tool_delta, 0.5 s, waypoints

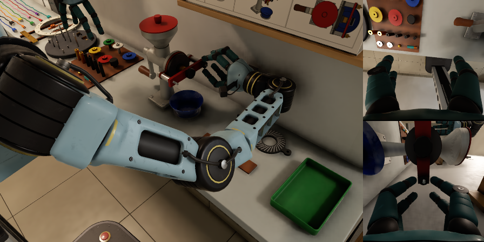R 47 446 700, -69 0 73, 0 -100 0, 25, tips 19 -21 131, 19 21 131, -19 20 131, -19 -21 131. L -334 373 832, 0 100 0, 76 0 -65, 112, tips 19 66 131, 19 -66 131, -19 -66 131, -19 66 131. Base. Camera 595, -6 69 72, 100 8 0

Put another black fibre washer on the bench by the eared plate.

R500500500500500500487t500507500i500492500m500492500r500508500 L500500500500500500500 B500500500
